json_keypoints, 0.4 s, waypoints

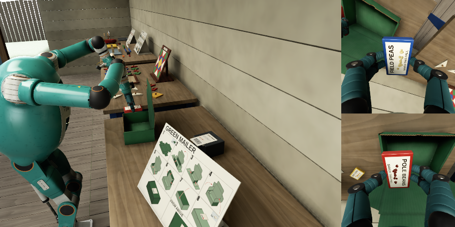R 481 -53 974, 21 -1 -98, -5 100 -2, 49, tips 0 -33 145, 12 33 146, -12 33 146. L 423 171 1071, 36 1 -93, -40 91 -15, 49, tips 0 32 145, 12 -35 146, -12 -34 147. Base. Camera 450 -1298 1500, 17 89 -42, 98 -20 -3
{"right": {"points": [456.6, -51.8, 1091.5, 483.3, -87.3, 974.8, 479.6, -18.0, 973.5], "thumb": [0.0, -33.1, 144.9], "index": [11.5, 33.5, 145.9], "middle": [-11.5, 33.3, 146.3]}, "left": {"points": [379.3, 170.0, 1182.8, 409.2, 202.7, 1066.0, 436.8, 140.1, 1076.1], "thumb": [0.0, 32.0, 145.1], "index": [11.5, -34.6, 146.1], "middle": [-11.5, -34.1, 146.5]}, "base": [0.0, 0.0, 0.000]}

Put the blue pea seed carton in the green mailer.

{"right": {"points": [475.9, -33.0, 978.3, 496.0, -59.9, 859.9, 496.9, -5.5, 860.2], "thumb": [0.0, -14.2, 140.3], "index": [11.5, 18.6, 142.4], "middle": [-11.5, 18.3, 143.3]}, "left": {"points": [379.3, 170.2, 1182.9, 412.1, 196.2, 1067.1, 433.9, 146.7, 1075.1], "thumb": [0.0, 12.8, 140.0], "index": [11.5, -18.4, 143.2], "middle": [-11.5, -16.5, 142.7]}, "base": [0.1, -0.1, 0.000]}
